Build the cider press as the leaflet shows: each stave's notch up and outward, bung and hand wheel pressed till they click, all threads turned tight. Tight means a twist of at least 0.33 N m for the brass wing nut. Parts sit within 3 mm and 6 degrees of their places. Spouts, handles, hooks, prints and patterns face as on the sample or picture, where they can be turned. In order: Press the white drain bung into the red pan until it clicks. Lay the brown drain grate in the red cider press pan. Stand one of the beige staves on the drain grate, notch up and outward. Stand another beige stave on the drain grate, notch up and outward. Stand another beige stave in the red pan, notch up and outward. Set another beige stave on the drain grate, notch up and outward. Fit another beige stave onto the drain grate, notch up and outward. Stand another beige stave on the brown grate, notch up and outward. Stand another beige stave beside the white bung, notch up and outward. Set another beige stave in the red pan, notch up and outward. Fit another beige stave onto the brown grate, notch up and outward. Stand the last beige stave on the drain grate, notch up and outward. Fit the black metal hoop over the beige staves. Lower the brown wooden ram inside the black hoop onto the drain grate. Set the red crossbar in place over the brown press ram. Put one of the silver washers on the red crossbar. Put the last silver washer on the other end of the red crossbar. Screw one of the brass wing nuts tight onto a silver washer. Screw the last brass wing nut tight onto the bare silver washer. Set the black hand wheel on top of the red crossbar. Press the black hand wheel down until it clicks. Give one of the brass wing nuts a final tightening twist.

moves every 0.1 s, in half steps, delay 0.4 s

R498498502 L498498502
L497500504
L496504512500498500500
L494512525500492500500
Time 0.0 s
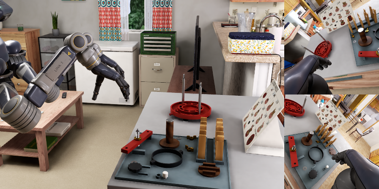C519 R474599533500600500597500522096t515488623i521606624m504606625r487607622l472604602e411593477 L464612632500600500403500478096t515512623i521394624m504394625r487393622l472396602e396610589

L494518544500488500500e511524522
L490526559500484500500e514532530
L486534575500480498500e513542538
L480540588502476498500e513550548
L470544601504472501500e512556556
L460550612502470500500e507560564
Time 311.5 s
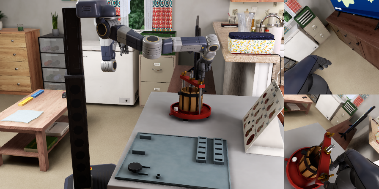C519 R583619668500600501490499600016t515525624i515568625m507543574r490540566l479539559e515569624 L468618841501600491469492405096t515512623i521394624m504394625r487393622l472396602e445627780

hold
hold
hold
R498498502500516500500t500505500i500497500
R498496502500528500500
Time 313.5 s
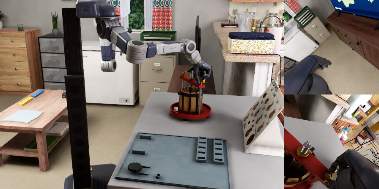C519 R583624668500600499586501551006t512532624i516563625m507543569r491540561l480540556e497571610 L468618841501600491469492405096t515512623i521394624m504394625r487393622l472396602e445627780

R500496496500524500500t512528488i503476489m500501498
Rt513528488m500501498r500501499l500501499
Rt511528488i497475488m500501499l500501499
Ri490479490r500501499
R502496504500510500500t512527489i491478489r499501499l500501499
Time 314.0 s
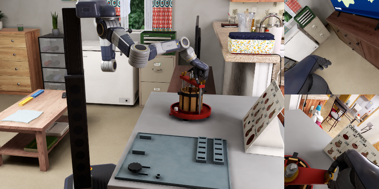C519 R583624668500600500600500492004t509533623i519561625m507543564r490541557l479540552e499577614 L468618841501600491469492405096t515512623i521394624m504394625r487393622l472396602e445627780

R500496496498532500500t517528488i498477489r499501499
R501496492500554500500t520529487i500479490r499501499e534502527
R499496492500572500500e548502543
R499496492498586502500t523530487i501480491r500501500e559504558
R497496492498596502500e563506572
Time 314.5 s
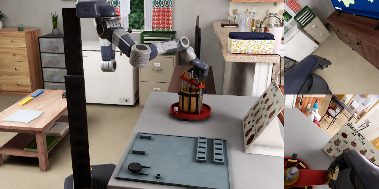C519 R583624669500600501599500486003t507534623i520559624m507545563r490542556l478542551e501577615 L468618842501600491469491405096t515512623i521394624m504394625r487393622l472396602e445627780

R495496491498598502500e561504578
R495496493498594502500e555500578
R492496495498586504500
R492496495500574504500
R492496495500556504500t528529488i501476489
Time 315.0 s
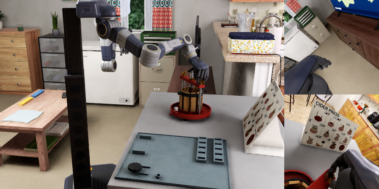C519 R584624668501600501566500425003t504534622i517560624m507545563r490543556l478542551e512579626 L468618841501600491469492405096t515512623i521394624m504394625r487393622l472396602e445627780

R490496497500532504500
hold
Rt530527489i500477489
R490498497
R490498497500494504500t516516496i499485493
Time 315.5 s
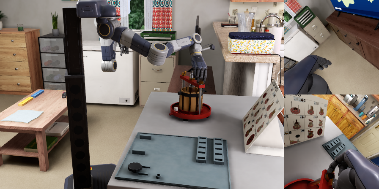C519 R584624668502600500513500401000t498539620i520556624m507545563r490543556l478542551e522580642 L468618841501600491469492405096t515512623i521394624m504394625r487393622l472396602e445627780

R490498497500466504500t502501500i500499499e489492471
R490498497500444504500t500499500i500501500e480490454
R492498497500436504500t499498500i501502500
R496500500500444504500t499496500i501502500
R498498502500460502500t502489501i499507500m500499502r500499502l500499501
R498496504500474502500t509487503i496512501m500499506r500498504l500498504
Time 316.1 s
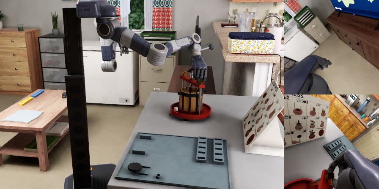C519 R584623668502600500524499403000t499538621i521558624m507545563r490543556l478542551e521580639 L468618841501600491469492405096t515512623i521394624m504394625r487393622l472396602e445627780

R498496502t512489503i496512500r500497505l501497504
Rt512494502i497505500m500500506r500499506l501499505
Rt508497501i497500500m499500506
Rr500500504l500500503
R496490498t503499501
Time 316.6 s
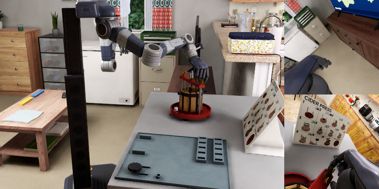C519 R583623667500600500562500422011t501529622i520566625m507544565r490542558l478541552e515579630 L468618841501600491469492405096t515512623i521394624m504394625r487393622l472396602e445627780

R492472495t503499501m500500501r500500502l500500502
R482462478500506500500t504498501i499500500e494482481
R464466450502512500500r500500501l501500501e475488464
R451480427500518500500t500498500i499501500e456500452
R444498416500522500500e446510451
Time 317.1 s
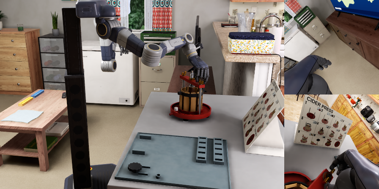C519 R583623667500600500563500423020t512523624i516572625m506543573r490540564l478539558e515579629 L468618841501600491469492405096t515512623i521394624m504394625r487393622l472396602e445627780

R442512414500522500500t499498500i500502500
R444522414500520500500
R446526417500520500500t500498500i500502500
R444526416500522500500e429516465
R444526416500522502500t500498500i500502500e429510469
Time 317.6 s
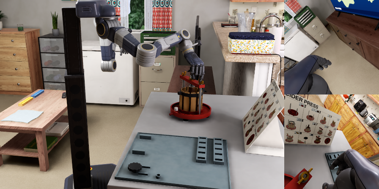C519 R575616656500600500555500417023t516520625i515573626m506543574r490540566l479539559e506577619 L468618841501600491469492405096t515512623i521394624m504394625r487393622l472396602e445627780

R444526416500520502500e428512475
R444528416498520500500t500498500i500502500e427514481
R444528416498520500500i500502500e427512485
R443526418500522500500t500498500i500503500e431510489
R443526418500522500500i500502500e432508494
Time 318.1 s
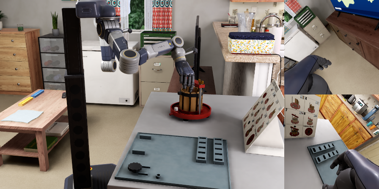C519 R560622632501600501537500407026t515518625i515575626m506543574r490540566l479539559e486583609 L468618841501600491469492405096t515512623i521394624m504394625r487393622l472396602e445627780

R444526416500520500500t500498500i500502500e436508498
R446528417500520500500e440506500
R446528417500520500500t500497500i500502500e446504501
R444526416498520500500e449504503
R443526418498522500500t500497500i500502500e455504506
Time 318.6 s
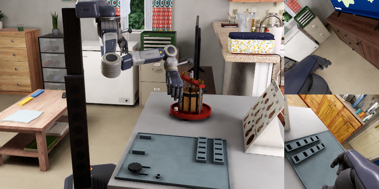C519 R544631607500600500516500401031t515515625i515579626m506543574r490540566l479539559e466586605 L468618841501600491469492405096t515512623i521394624m504394625r487393622l472396602e445627780

R443526418500522500500e461502506
R447524423500520500500t500498500i500502500e469500505
R454522433500516500500i500502500e480452480
R459518442498514500500e491414463
R456518436498516500500t500498500i500502500e497420470
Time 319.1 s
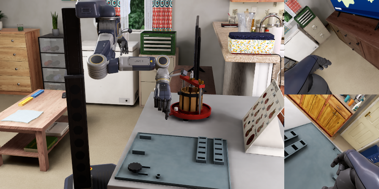C519 R529639584500600500497500400035t515512625i515581626m506543574r490540566l479539559e451587606 L468618841501600491469492405096t515512623i521394624m504394625r487393622l472396602e445627780

R451522427500520500500e500444482
R445526421500520500500t500498500i500502500e503470490
R445528419500520500500e500494498
R445532419500520500500t500498500i500502500e506514503
R447538421500520500500e512522505
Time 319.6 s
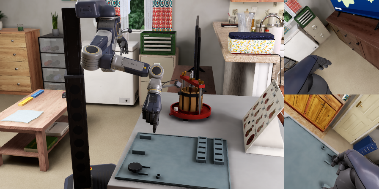C519 R517646564500600500481500402038t515510625i515583626m506543574r490540566l479539559e446575601 L468618841501600491469492405096t515512623i521394624m504394625r487393622l472396602e445627780

R450546429498518500500t500498500i500502500e522526504
R457554440498516500500e529530507
R470554459498510500500
R484546480498506500500
R495528493
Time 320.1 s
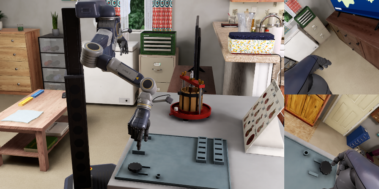C519 R502655542500600501462501407042t515508625i515586626m506543574r490540566l479539559e448573601 L468618841501600491469492405096t515512623i521394624m504394625r487393622l472396602e445627780

R498510500
hold
hold
hold
hold
